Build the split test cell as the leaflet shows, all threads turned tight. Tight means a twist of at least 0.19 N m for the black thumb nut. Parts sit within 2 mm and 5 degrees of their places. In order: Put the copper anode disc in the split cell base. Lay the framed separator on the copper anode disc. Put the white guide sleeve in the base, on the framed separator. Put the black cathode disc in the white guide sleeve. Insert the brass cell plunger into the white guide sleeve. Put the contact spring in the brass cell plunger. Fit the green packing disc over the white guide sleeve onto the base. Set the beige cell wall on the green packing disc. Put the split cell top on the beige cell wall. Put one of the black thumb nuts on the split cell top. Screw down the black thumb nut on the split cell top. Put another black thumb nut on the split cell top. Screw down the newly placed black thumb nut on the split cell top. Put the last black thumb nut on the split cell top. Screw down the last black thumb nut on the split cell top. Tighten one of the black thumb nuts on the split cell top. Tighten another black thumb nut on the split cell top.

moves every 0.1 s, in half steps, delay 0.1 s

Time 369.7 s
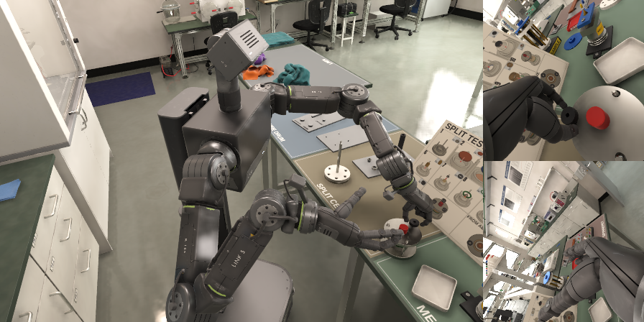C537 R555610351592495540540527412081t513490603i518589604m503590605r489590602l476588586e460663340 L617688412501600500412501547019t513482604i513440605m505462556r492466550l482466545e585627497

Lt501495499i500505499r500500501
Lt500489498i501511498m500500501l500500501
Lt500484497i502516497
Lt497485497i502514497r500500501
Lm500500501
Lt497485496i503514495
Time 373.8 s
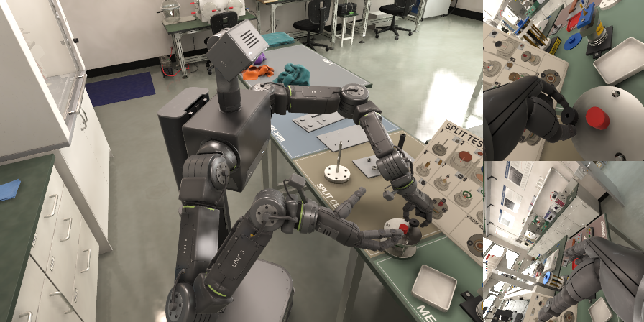C537 R555610351592495540540527412081t513490603i518589604m503590605r489590602l476588586e460663340 L617688412501600500412501547017t512481605i513441605m505462558r492465551l482466547e585627497

Lt502484497i502516497
Lt498485497i502514497
Li502514496
Lt497485496i503514495
Lt497484496i504514495
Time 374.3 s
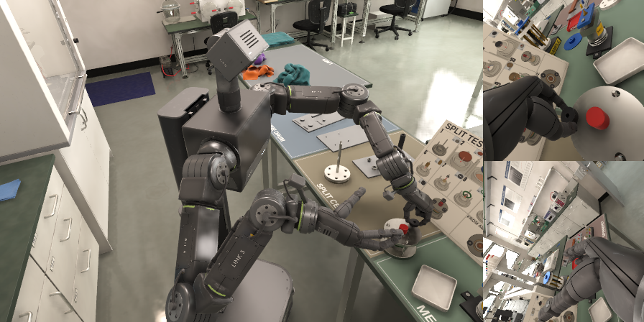C537 R555610351592495540540527412081t513490603i518589604m503590605r489590602l476588586e460663340 L617688412501600500412501547012t512478605i513445605m505462558r492465551l482466547e585627497

Lt498483496i504514495
Lt499482496i503515495
Lt500482497
Lt502482497i500515495
Li498515495
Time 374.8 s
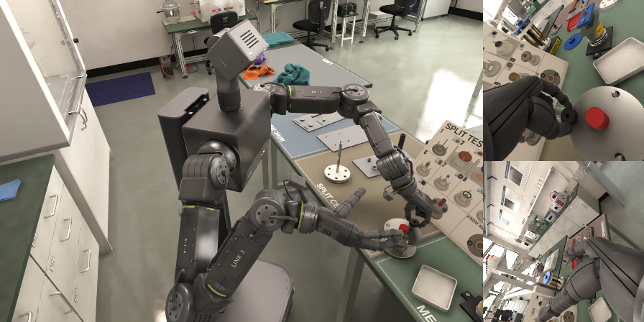C537 R555610351592495540540527412081t513490603i518589604m503590605r489590602l476588586e460663340 L617688412501600500412501547007t503474605i522448605m505462558r492465551l482466547e585627497

Lt497498500i503502500
Lt495501500i503499500
Lt496502500i503498500
Lt500504500i499496500
Lt508507500i493493500
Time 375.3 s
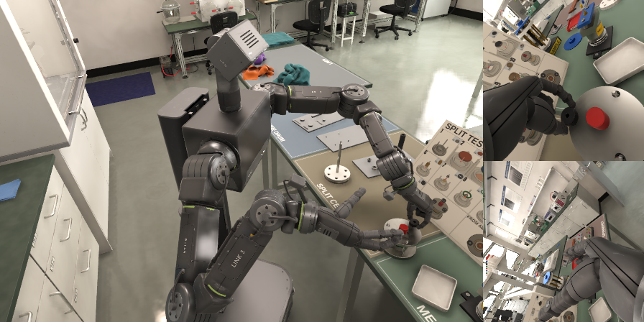C537 R555610351592495540540528412081t513490603i518589604m503590605r489590602l476588586e460663340 L617688412501600500412501547006t497474604i528448605m505462558r492465551l482466547e585627497

Lt514508500i487493500
Lt514506500i487495500
Lt509499499i492501499
Lt504491498i498509498
Lt501485497i501515497
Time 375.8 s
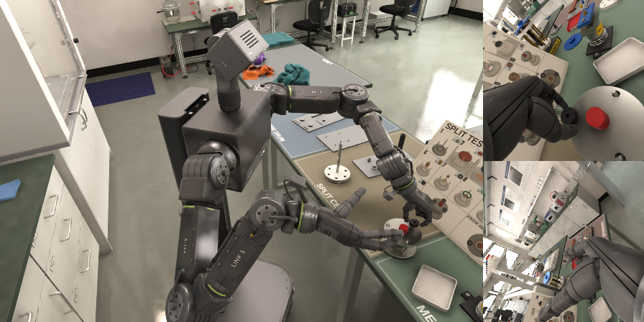C537 R555610351592495540540527412081t513490603i518589604m503590605r489590602l476588586e460663340 L617688412501600500412501547016t513480604i513442604m505462558r492465551l482466547e585627497

Lt498485497i502515497
hold
Lt498485496i503514496
Lt498485496i504514495
Lt498484496i504514495
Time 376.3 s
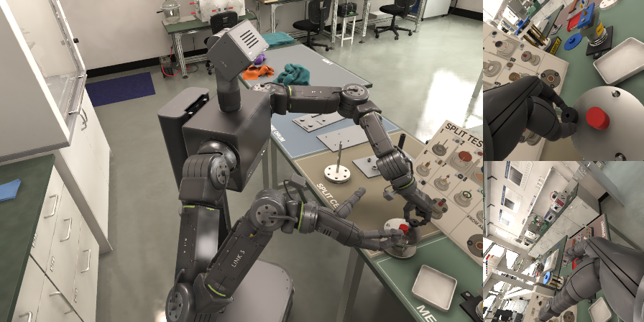C537 R555610351592495540540527412081t513490603i518589604m503590605r489590602l476588586e460663340 L617688412501600500412501547012t510478604i514446605m505462558r492465551l482466547e585627497

Lt499483496i504515495
Lt500482497
Lt501482498i500515496
Lt503483498i498515496
Lt497497500i503503500
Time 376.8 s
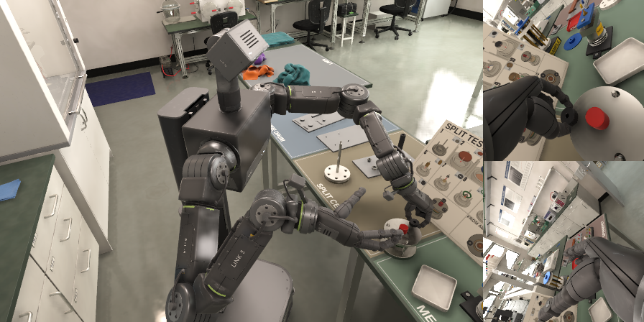C537 R555610351592495540540527412081t513490603i518589604m503590605r489590602l476588586e460663340 L617688412501600500412501547006t502474605i523449605m505462558r492465551l482466547e585627497

Lt496500500i504500500
Lt496502500i504498500
Lt498503500i501497500
Lt505506500i495494500
Lt512508500i489493500
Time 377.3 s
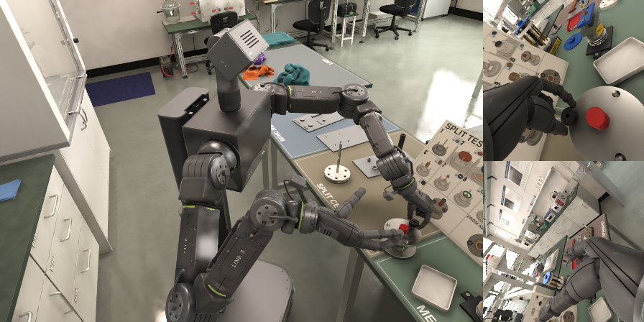C537 R555610351592495540540528412081t513490603i518589604m503590605r489590602l476588586e460663340 L617688412501600500412501547008t497475605i528447605m505462558r492465551l482466547e585627497

Lt515507500i486494500
Lt511502499i490499499
Lt506494498i496506498
Lt502486497i500513497
Lt501484497i501515497
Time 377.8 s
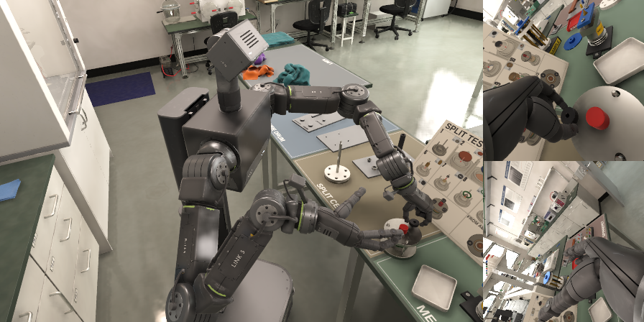C537 R555610351592495540540527412081t513490603i518589604m503590605r489590602l476588586e460663340 L617688412501600500412501547014t513479604i513444604m505462558r492465551l482466547e585627497

Lt498485497i502514497
Li503514496
Lt498485496i504514495
Lt498484496
Lt498483496i503515495
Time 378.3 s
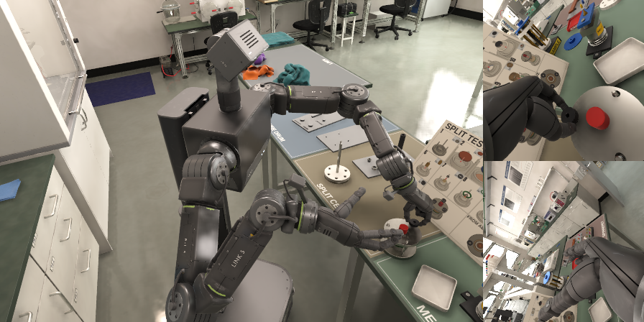C537 R555610351592495540540527412081t513490603i518589604m503590605r489590602l476588586e460663340 L617688412501600500412501547011t510478604i515446605m505462558r492465551l482466547e585627497

Lt499482497i502515496
Li502515496
Lt502482497i500516495
hold
Lt497499500i503502500
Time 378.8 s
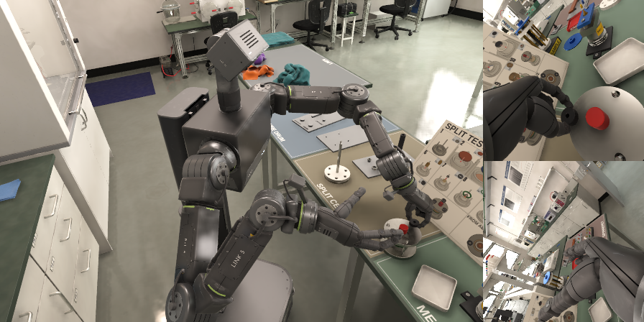C537 R555610351592495540540527412081t513490603i518589604m503590605r489590602l476588586e460663340 L617688412501600500412501547005t501473604i524449605m505462558r492465551l482466547e585627497

Lt496502500i504499500
Lt497504501i504498500
Lt502506500i498495499
Lt510507500i492493500
Lt515507500i487493500
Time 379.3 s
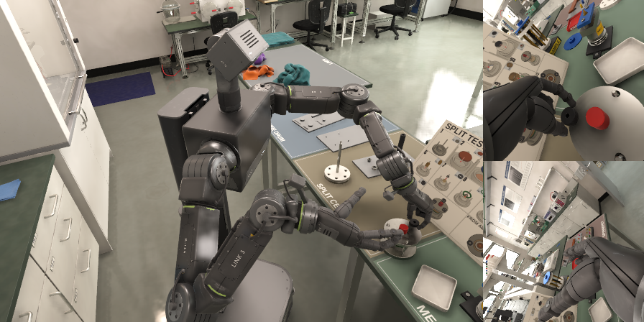C537 R555610351592495540540528412081t513490603i518589604m503590605r489590602l476588586e460663340 L617688412501600500412501547010t499476605i526446605m505462558r492465551l482466547e585627497

Lt513504500i488497500
Lt508498499i493503499
Lt503489498i498511498
Lt501484497i501515497
Lt498485497i502514497
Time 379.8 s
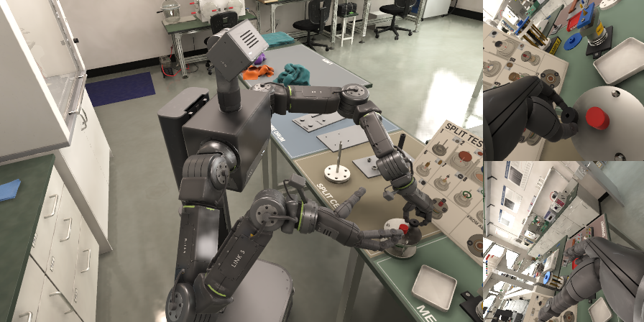C537 R555610351592495540540527412081t513490603i518589604m503590605r489590602l476588586e460663340 L617688412501600500412501547013t513479604i513445604m505462558r492465551l482466547e585627497

hold
Lt498485496i503514496
Lt498485496i504514495
Lt497484496i504515495
Lt498483496i503515495
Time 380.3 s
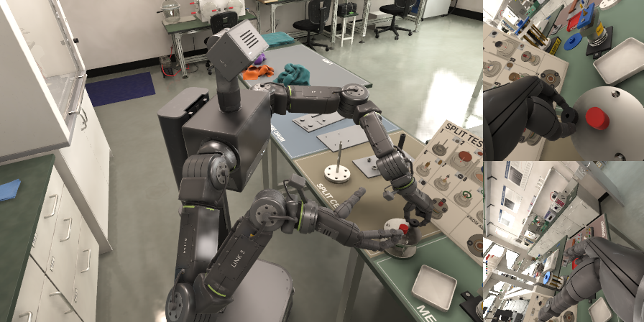C537 R555610351592495540540528412081t513490603i518589604m503590605r489590602l476588586e460663340 L617688412501600500412501547011t509477605i517446605m505462558r492465551l482466547e585627497

Lt499482497i501515495
Lt501482497i500516495
hold
Lt496497500i503503500
Lt495500500i503500500
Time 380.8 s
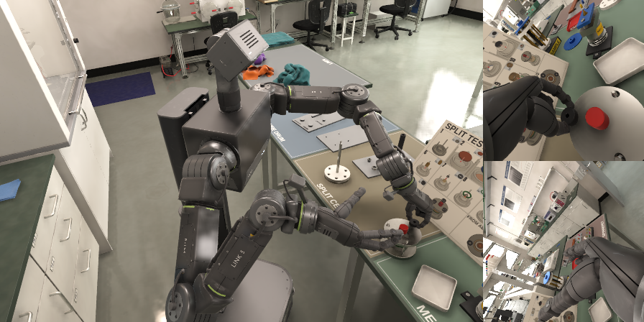C537 R555610351592495540540528412081t513490603i518589604m503590605r489590602l476588586e460663340 L617688412501600500412501547005t501473605i525449605m505462558r492465551l482466547e585627497

Lt495501500i503498500
Lt500504500i501496500
Lt507507500i495493500
Lt513508500i488493500
Lt514506500i486495500
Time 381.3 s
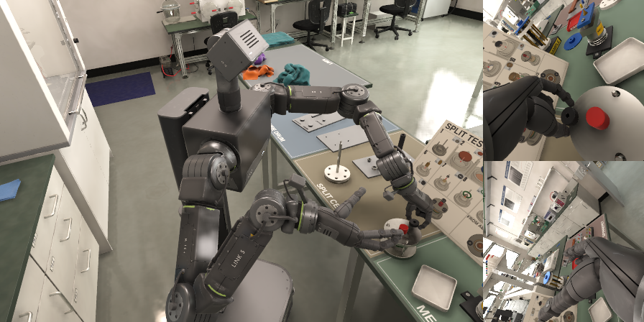C537 R555610351592495540540527412081t513490603i518589604m503590605r489590602l476588586e460663340 L617688412501600500412501547015t504479605i522442605m505462558r492465551l482466547e585627497

Lt510500499i491501499
Lt505492498i497508498
Lt502486497i501514497
Lt501484497i501515497
Lt498486497i502514497
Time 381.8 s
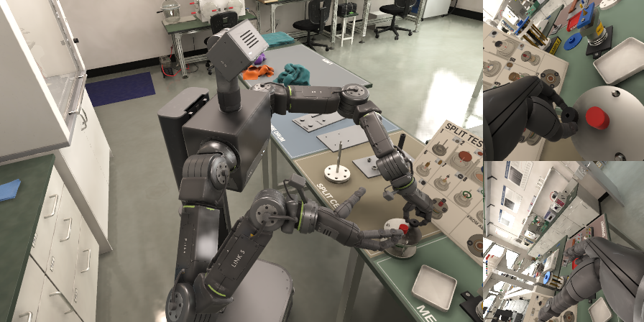C537 R555610351592495540540527412081t513490603i518589604m503590605r489590602l476588586e460663340 L617688412501600500412501547012t514478604i513445604m505462558r492465551l482466547e585627497

Lt497486496i503514496
Lt497485496
Lt497484496i503514495
Lt498483496i503515495
Lt499482497i503515495
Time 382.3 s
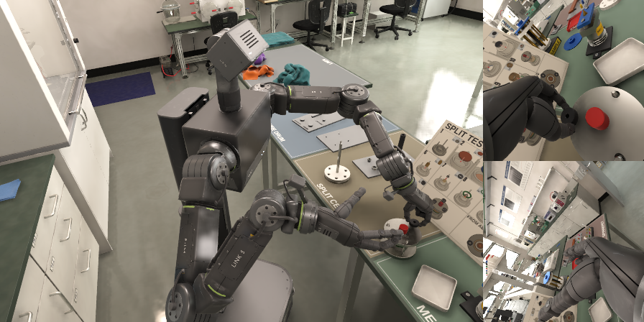C537 R555610351592495540540528412081t513490603i518589604m503590605r489590602l476588586e460663340 L617688412501600500412501547011t508478604i516446605m505462558r492465551l482466547e585627497

L499500504i502515495
Lt502482497i499515495
Li497515495
Lt496499500i504501500
Lt495502500i505498500
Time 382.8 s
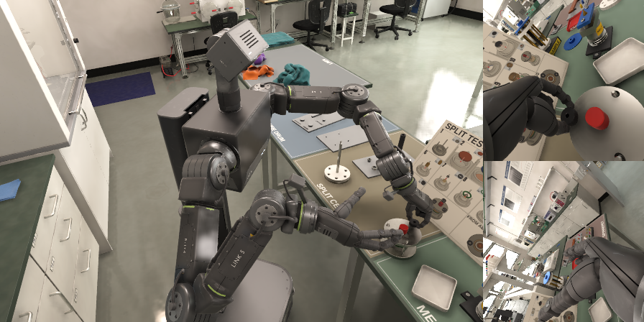C537 R555610351592495540540527412081t513490603i518589604m503590605r489590602l476588586e460663340 L617688412501600500412501547004t500473604i526450605m505462558r492465551l482466547e585627497

Lt497503500i503497500
Lt503506500i497494500
Lt510508500i490493500
Lt515507500i486494500
Lt512503500i488498500
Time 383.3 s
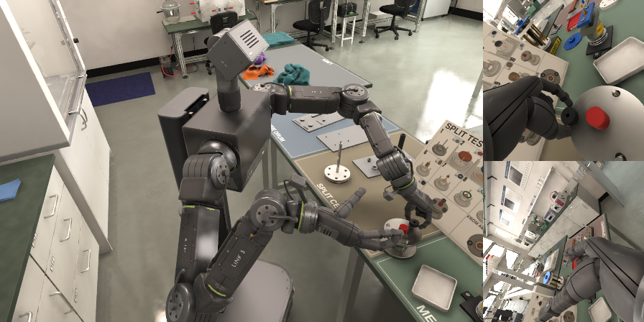C537 R555610351592495540540527412081t513490603i518589604m503590605r489590602l476588586e460663340 L617688412501600500412501547016t507481605i519442605m505462558r492465551l482466547e585628497

Lt507495499i494505499
Lt502488498i499512498
Lt501484496i502515496
Lt498485496i502514496
Li503514496
Lt498485496
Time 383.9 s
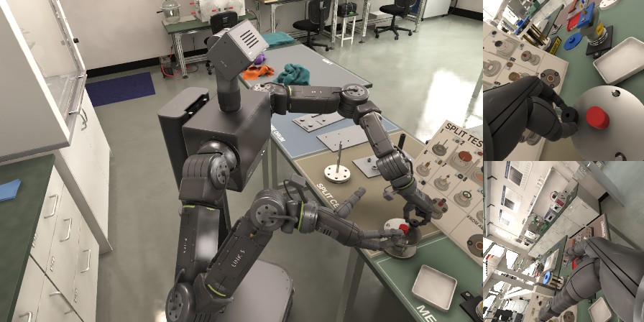C537 R555610351592495540540527412081t513490603i518589604m503590605r489590602l476588586e460663340 L617688412501600500412501547012t512478604i513445605m505462558r492465551l482466547e585628497

Lt498484497i504514496
Lt498483497
Lt499482497i503515496
Lt500482497i502515496
Lt502482497i501516495
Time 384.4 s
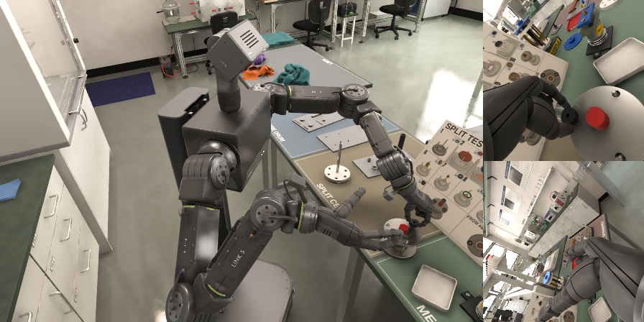C537 R555610351592495540540527412081t513490603i518589604m503590605r489590602l476588586e460663340 L617688412501600500412501547009t505476605i520447605m505462558r492465551l482466547e585627497

hold
Lt497498500i503502500
Lt495502500i503498500
Li503497500
Lt500505500i499495500
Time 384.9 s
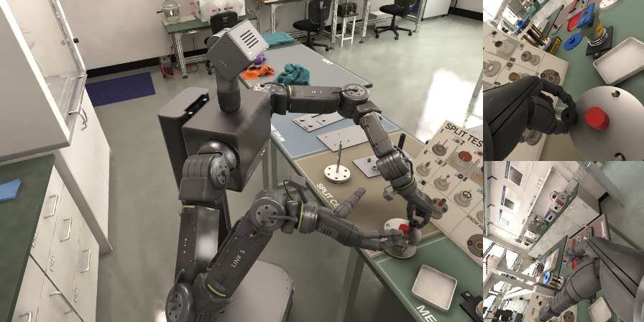C537 R555610351592495540540528412081t513490603i518589604m503590605r489590602l476588586e460663340 L617688412501600500412501547006t498474605i527449605m505462558r492465551l482466547e585628497

Lt508507500i493493500
Lt514508500i487493500
Lt515506500i487496500
Lt509499499i492502499
Lt504490498i497510498
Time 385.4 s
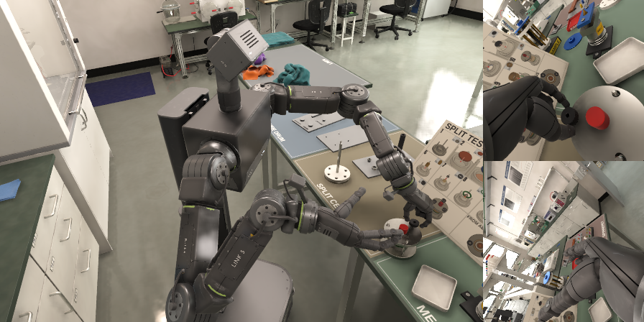C537 R555610351592495540540527412081t513490603i518589604m503590605r489590602l476588586e460663340 L617688412501600500412501547018t512482605i514441605m505462558r492465551l482466547e585628497

Lt501484497i501515497
Lt498485497i502515497
Li503514496
Lt498485496
Lt498485496i504514495
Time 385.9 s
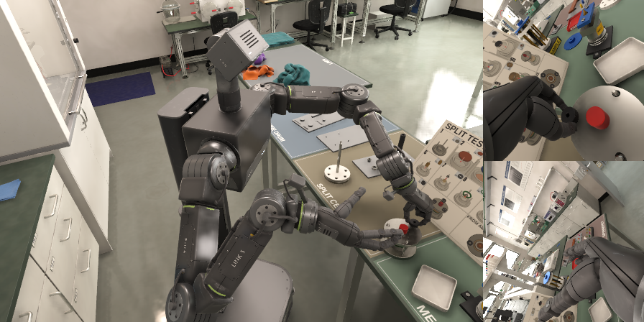C537 R555610351592495540540527412081t513490603i518589604m503590605r489590602l476588586e460663340 L617688412501600500412501547012t511478605i514446605m505462558r492465551l482466547e585628497

Lt498484496
Lt499483496i503515495
Lt500482497i502515495
Lt501482497
Li499515496
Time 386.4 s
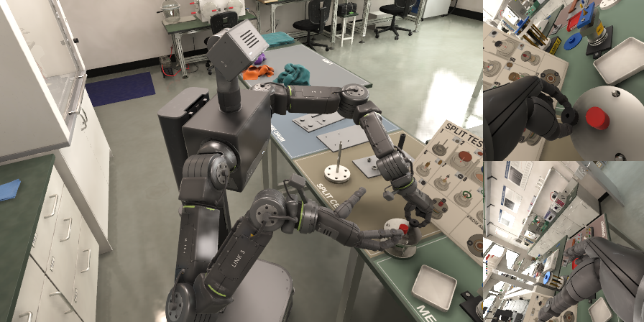C537 R555610351592495540540527412081t513490603i518589604m503590605r489590602l476588586e460663340 L617688412501600500412501547008t504475604i522448605m505462558r492465551l482466547e585628497

Lt497497500i503503500
Lt496500500i504500500
Lt495502500i503498500
Lt498503500i501497500
Lt505506500i495494500
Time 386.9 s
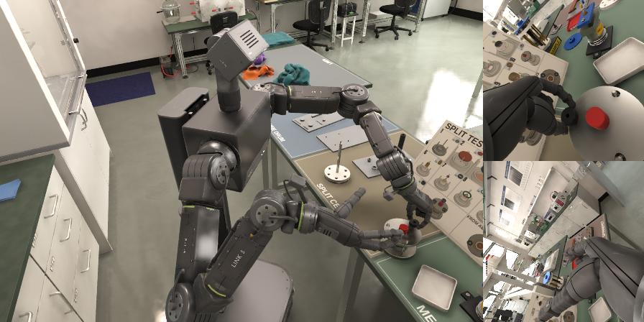C537 R555610351592495540540528412081t513490603i518589604m503590605r489590602l476588586e460663340 L617688412501600500412501547006t497474604i528448605m505462558r492465551l482466547e585628497

Lt512508500i489493500
Lt515507500i486494500
Lt512502500i490499500
Lt506494499i495506499
Lt502486497i500513497
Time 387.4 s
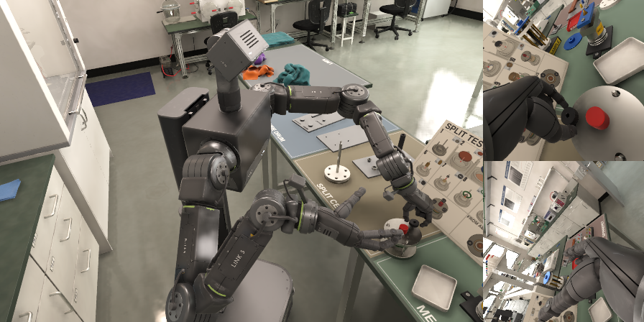C537 R555610351592495540540527412081t513490603i518589604m503590605r489590602l476588586e460663340 L617688412501600500412501547017t513481605i513441605m505462558r492465551l482466547e585628497

Lt501484496i502515496
Lt498485497i503514496
hold
Lt497485497i503514496
Lt498484496i503514495
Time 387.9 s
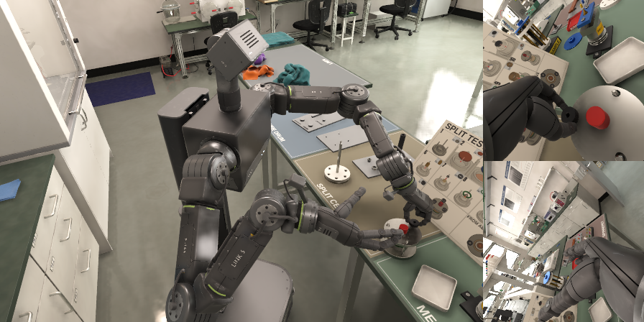C537 R555610351592495540540527412081t513490603i518589604m503590605r489590602l476588586e460663340 L617688412501600500412501547012t511478605i514445605m505462558r492465551l482466547e585628497

Lt499483496i504515495
Lt499483496
Lt501482497i502516496
hold
Lt504484498i497515496
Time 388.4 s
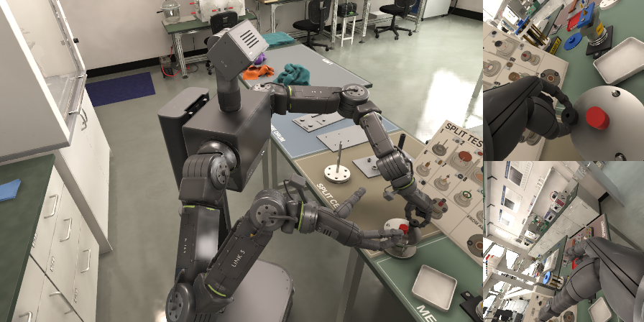C537 R555610351592495540540527412081t513490603i518589604m503590605r489590602l476588586e460663340 L617688412501600500412501547006t502474604i524448605m505462558r492465551l482466547e585628497

Lt497499500i502501499
Lt496502500i503498499
Lt497504500
Lt502506500i498495500
Lt509508500i492493500
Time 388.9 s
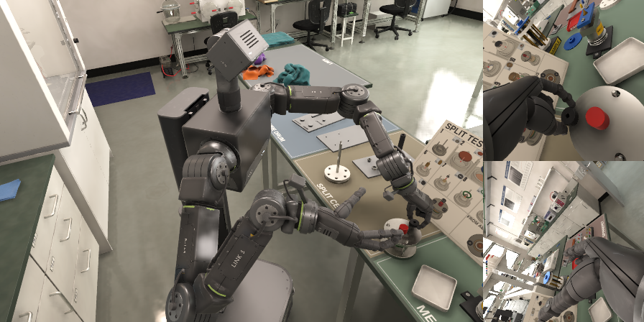C537 R555610351592495540540528412081t513490603i518589604m503590605r489590602l476588586e460663340 L617688412501600500412501547007t497474604i528448604m505462558r492465551l482466547e585628497

Lt515507500i487493500
Lt514504500i488497500
Lt508497500i493503500
Lt503489498i498511498
Lt501484497i501515497
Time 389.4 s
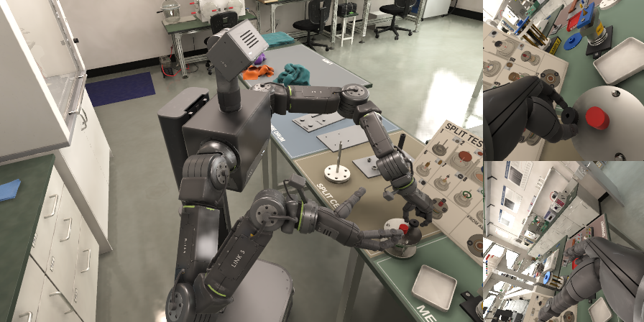C537 R555610351592495540540527412081t513490603i518589604m503590605r489590602l476588586e460663340 L617688412501600500412501547015t514480605i513443605m505462558r492465551l482466547e585628497

Lt498485496i502514496
Li503514496
Lt497485496
Li504514495
Lt498484496i504515495
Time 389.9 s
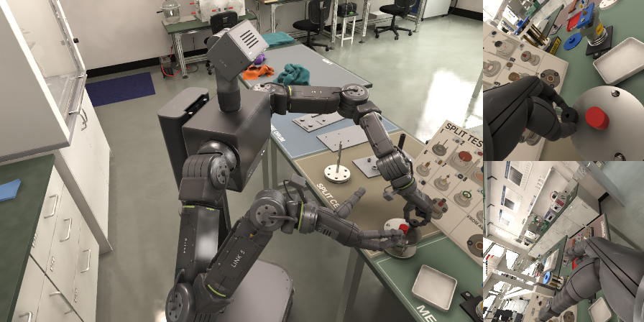C537 R555610351592495540540528412081t513490603i518589604m503590605r489590602l476588586e460663340 L617688412501600500412501547012t510478604i515445605m505462558r492465551l482466547e585628497

Lt498483497
Lt499482497i501515496
Li500516496
Lt503482497
Lt496497500i503503500
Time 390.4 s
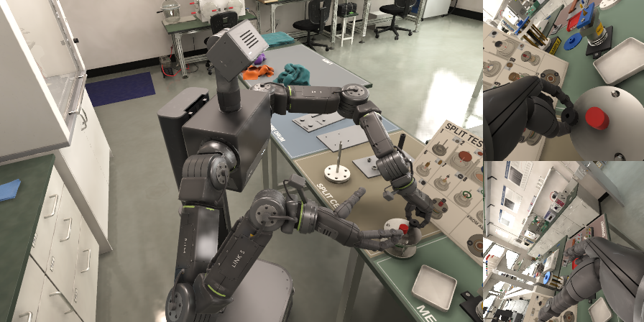C537 R555610351592495540540527412081t513490603i518589604m503590605r489590602l476588586e460663340 L617688412501600500412501547005t502473604i525449605m505462558r492465551l482466547e585628497

Lt495500500i503499500
Lt495501500i503498500
Lt499504500i500496499
Lt506507500i494494500
Lt513508500i488493500
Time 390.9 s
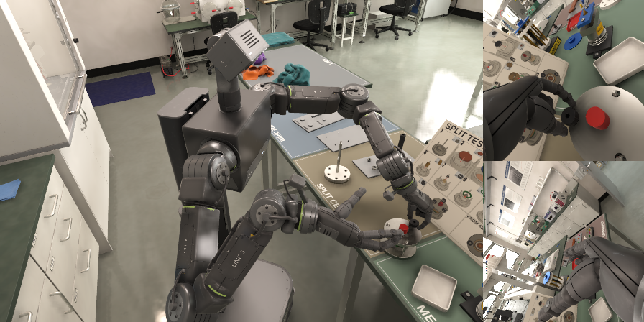C537 R555610351592495540540528412081t513490603i518589604m503590605r489590602l476588586e460663340 L617688412501600500412501547010t499476605i526445605m505462558r492465551l482466547e585628497

Lt515506500i486495500
Lt511500499i491500499
Lt505492498i497508498
Lt502486497i501514497
Lt501484497i502515497
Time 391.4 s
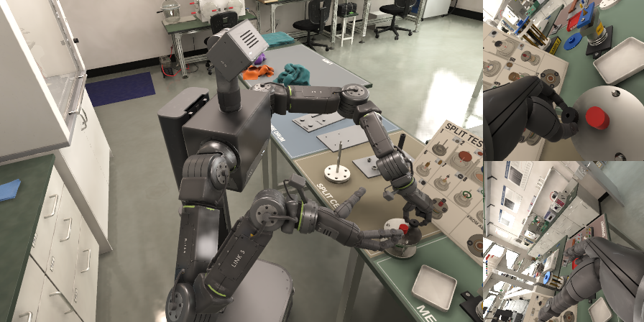C537 R555610351592495540540527412081t513490603i518589604m503590605r489590602l476588586e460663340 L617688412501600500412501547012t514478604i513445604m505462558r492465551l482466547e585628497

Lt498486497
Lt497486496i503514496
Lt497485496
Lt497484496i503514495
Lt498483496i503515495
Lt499482497i503515495
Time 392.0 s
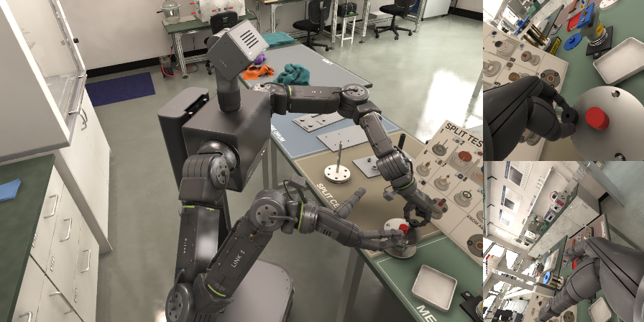C537 R555610351592495540540528412081t513490603i518589604m503590605r489590602l476588586e460663340 L617688412501600500412501547011t508477604i517446605m505462558r492465551l482466547e585628497

Lt500482497i501515495
Lt502482497i499515495
Li497515495
Lt496499500i503501500
Lt495502500i503498500
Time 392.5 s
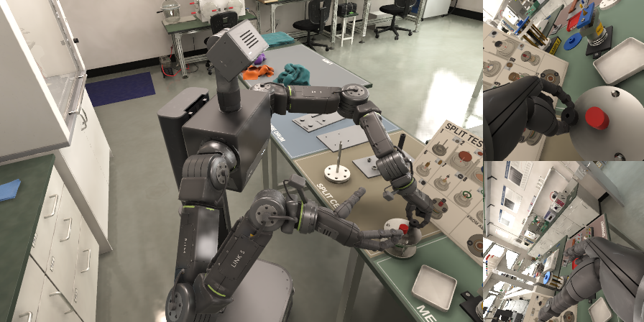C537 R555610351592495540540528412081t513490603i518589604m503590605r489590602l476588586e460663340 L617688412501600500412501547003t501472604i526450605m505462558r492465551l482466547e585628497

Lt497504500i502496500
Lt503506500i497494500
Lt511508500i491492500
L498500502t515507500i486494500
Lt512503500i488498500
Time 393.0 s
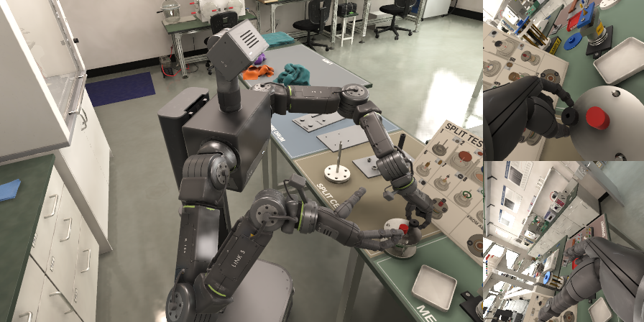C537 R555610351592495540540527412081t513490603i518589604m503590605r489590602l476588586e460663340 L617688412501600500412501547015t505479605i521442605m505462558r492465551l482466547e585628497

Lt507496499i494505499
Lt503488498i500512498
Lt501484497i502516497
Lt498485497i502514497
Lt497486496
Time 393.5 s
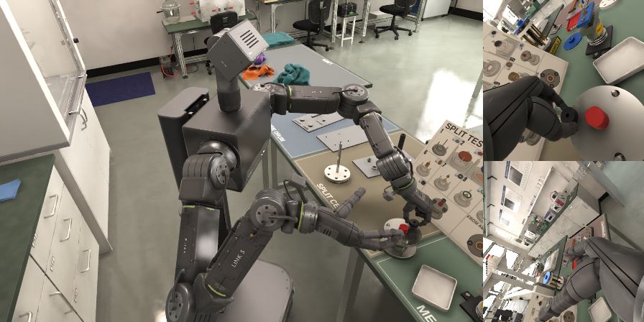C537 R555610351592495540540527412081t513490603i518589604m503590605r489590602l476588586e460663340 L617688412501600500412501547012t514478605i513445605m505462558r492465551l482466547e585628497

Lt497485496i503514495
Lt497484496i504514495
Lt498483496i504514495
Lt499482496i503515495
Lt500482497
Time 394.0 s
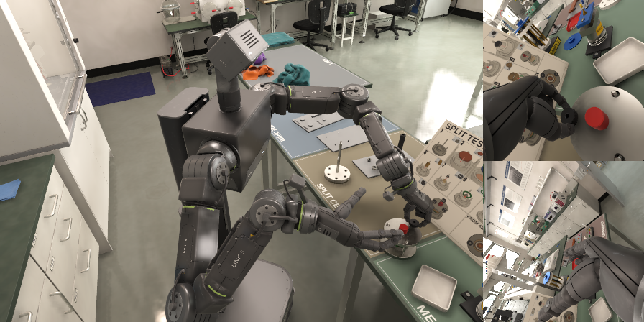C537 R555610351592495540540528412081t513490603i518589604m503590605r489590602l476588586e460663340 L617688412501600500412501547011t507477604i518446605m505462558r492465551l482466547e585628497

L499498504t502482497i500515495
Li498515496
Lt497498500i504502500
Lt495501500i504499500
Lt495502500i503498500
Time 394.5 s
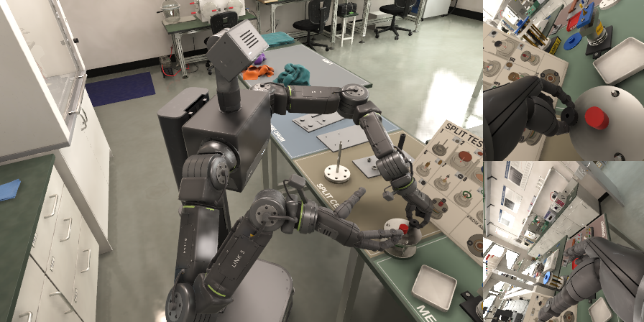C537 R555610351592495540540528412081t513490603i518589604m503590605r489590602l476588586e460663340 L617688412501600500412501547005t500474605i526449605m505462558r492465551l482466547e585628497

Lt500504500i499496500
Lt508507500i493493500
Lt514507500i487493500
Lt514505500i487495500
Lt509499499i492502499
